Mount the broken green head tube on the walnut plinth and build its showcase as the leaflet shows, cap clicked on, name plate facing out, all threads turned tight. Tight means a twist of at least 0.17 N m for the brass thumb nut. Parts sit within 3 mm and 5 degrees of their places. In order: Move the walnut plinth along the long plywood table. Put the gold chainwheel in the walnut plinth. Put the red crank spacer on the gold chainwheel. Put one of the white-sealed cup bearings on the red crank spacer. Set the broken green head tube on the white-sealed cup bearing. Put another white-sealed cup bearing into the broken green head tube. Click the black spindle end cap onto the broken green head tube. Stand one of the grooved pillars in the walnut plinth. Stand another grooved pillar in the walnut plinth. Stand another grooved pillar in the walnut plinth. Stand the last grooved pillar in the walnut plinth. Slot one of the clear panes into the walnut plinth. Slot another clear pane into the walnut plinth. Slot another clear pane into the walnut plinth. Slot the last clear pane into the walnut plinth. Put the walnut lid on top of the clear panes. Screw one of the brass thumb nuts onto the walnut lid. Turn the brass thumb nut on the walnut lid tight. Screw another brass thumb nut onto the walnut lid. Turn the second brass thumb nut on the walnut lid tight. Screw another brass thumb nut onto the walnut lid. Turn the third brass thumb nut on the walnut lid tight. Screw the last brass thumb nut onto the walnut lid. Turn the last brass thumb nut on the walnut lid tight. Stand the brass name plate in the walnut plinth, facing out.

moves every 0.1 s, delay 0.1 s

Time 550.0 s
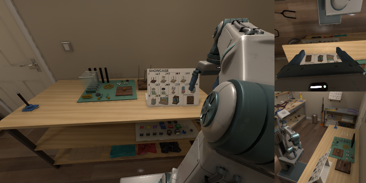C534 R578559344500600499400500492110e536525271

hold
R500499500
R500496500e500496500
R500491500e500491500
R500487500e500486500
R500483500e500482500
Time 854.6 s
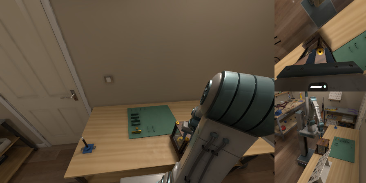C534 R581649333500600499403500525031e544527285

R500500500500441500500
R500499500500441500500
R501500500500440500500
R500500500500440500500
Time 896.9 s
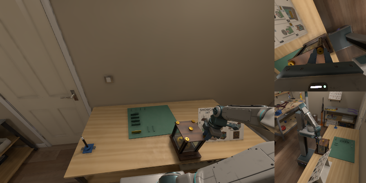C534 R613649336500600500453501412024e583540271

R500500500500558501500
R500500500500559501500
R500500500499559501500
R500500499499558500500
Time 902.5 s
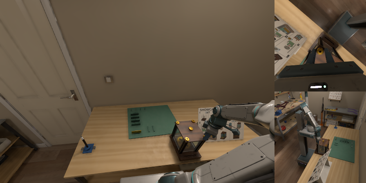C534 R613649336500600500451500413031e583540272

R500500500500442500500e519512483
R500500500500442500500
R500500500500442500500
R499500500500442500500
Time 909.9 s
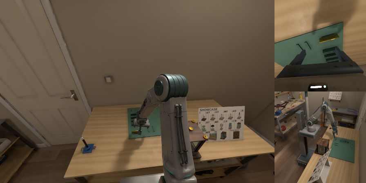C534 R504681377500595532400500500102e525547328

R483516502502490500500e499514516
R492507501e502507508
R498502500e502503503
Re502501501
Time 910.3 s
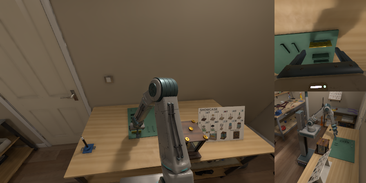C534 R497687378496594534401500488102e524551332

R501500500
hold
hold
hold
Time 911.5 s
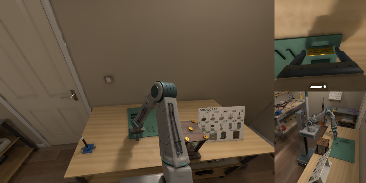C534 R497697378496594534401500488102e528560340

hold
hold
hold
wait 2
R504484499e496484487
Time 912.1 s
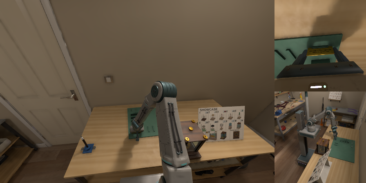C534 R497697378496594534401500488089e528560341

R509468497e494469472
R521454493e496458457
R532452489e494456448
R532458490e492463451
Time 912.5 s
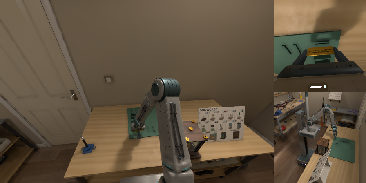C534 R503683376496594534401500488089e527545325

R525467492e503475463
R522473494500500500500e523482473
R526472493e537484473
R530467491e540484467
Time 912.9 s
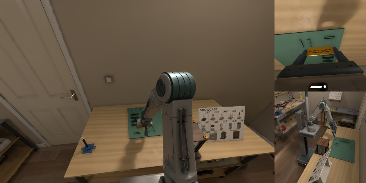C534 R514669372496594534401500488089e534536311

R532464489e535484460
R533463489e526485455
R534464489e514487454
R535465488e501488454
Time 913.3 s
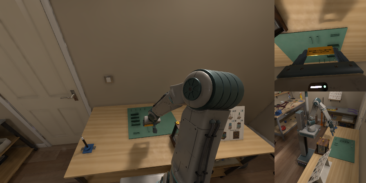C534 R527654368496594534401500488089e544529293

R538466485e485488455
R540466483e469490458
R544467479500501499500
R547468476
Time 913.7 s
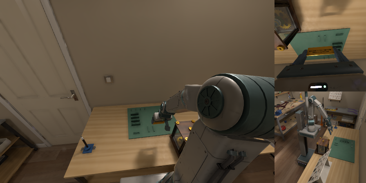C534 R543640361496594534401500488089e533525275

R550472471500500500500
R553477467
R554485462
R553492459
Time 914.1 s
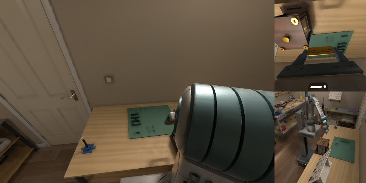C534 R564629349496594534401500489089e522525269

R552501458
R552509458
R549523462
R543538468
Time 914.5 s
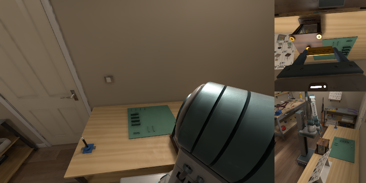C534 R585630331496594534401500488089e530525270

R533552478499501499500
R524560487
R514565496e572516512
R506568502
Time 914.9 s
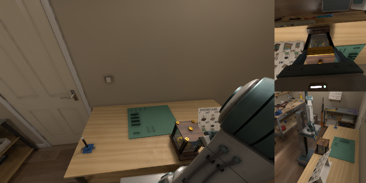C534 R597651323496594534401500489089e557528275

R502568506
R499567507
R498557507
R498542506
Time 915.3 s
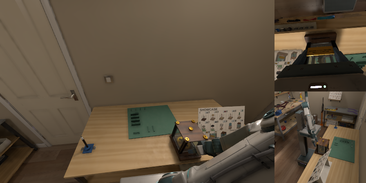C534 R598678326497594534401500489089e589544275

R498525503
R498512501
R499504500
hold
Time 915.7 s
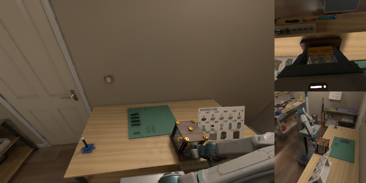C534 R598688327497594534401501489089e598552273

hold
R499503501499500504500
R498506502499500508500
R498506502499500506500
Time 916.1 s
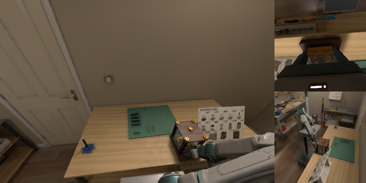C534 R598689328494594533401497489089e598552277

R498505500
R499503500
R500502502
R501501503
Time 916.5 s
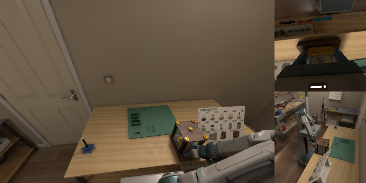C534 R597691328490594533401493489089e599553278

R500501502
R499502501
R500503500
hold
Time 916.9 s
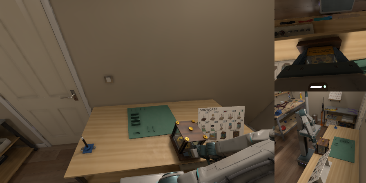C534 R597691328490594532401494490089e600554278

R500501500
hold
hold
R501500500
R502500500
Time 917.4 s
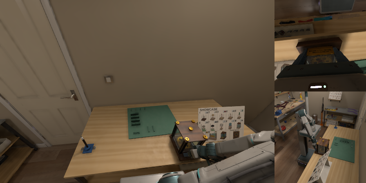C534 R597692328490594533401493489089e600554278

R501502500501501496500
R500503500501500493500
R499504500501500494500
R499504500
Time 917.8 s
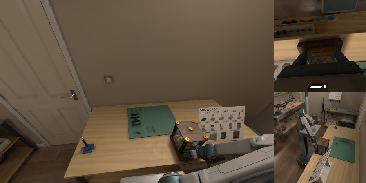C534 R598693328496594533401500489089e604557273

hold
hold
R500502501500500500511
hold
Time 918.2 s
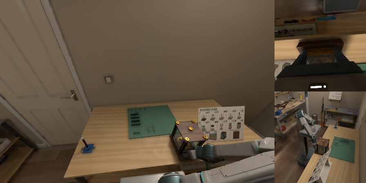C534 R598693328497594534401500489089e604558273

hold
hold
R500497499
R500483494
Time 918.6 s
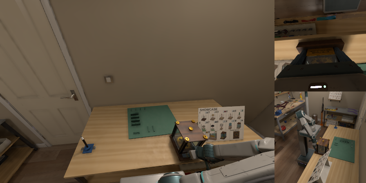C534 R598694328497594534401500489100e604558273

R501467490
R501458487
R500457487
R501457487
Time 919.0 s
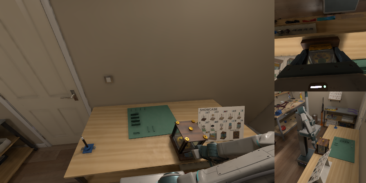C534 R598680324497594534401500490100e586542272

R501458487e440467505
R501458488e442473502
R501461489500500500500e449479498
R501475492
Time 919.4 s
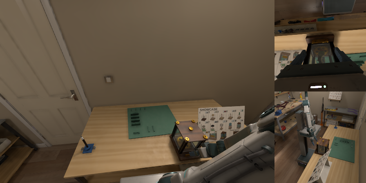C534 R598662319497594534401501489100e562530273

R501491497
hold
hold
hold
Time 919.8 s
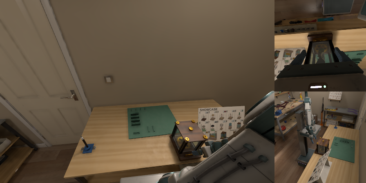C534 R598658317497594533401500490100e559529273

hold
R500500500
hold
hold
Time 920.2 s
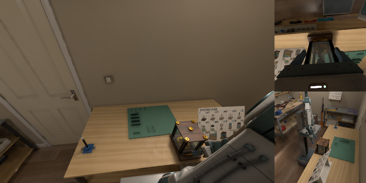C534 R598658317497594533401500489100e559529273

hold
hold
hold
hold
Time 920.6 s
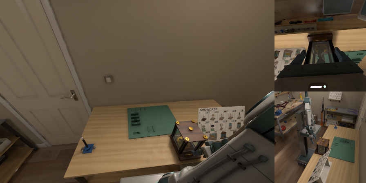C534 R598658317497594533401500489100e559529273

hold
hold
hold
hold
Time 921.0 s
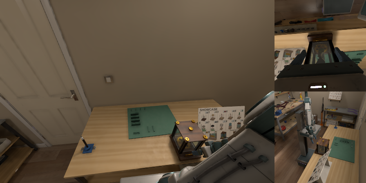C534 R598658317497594533401500489100e559529273

done
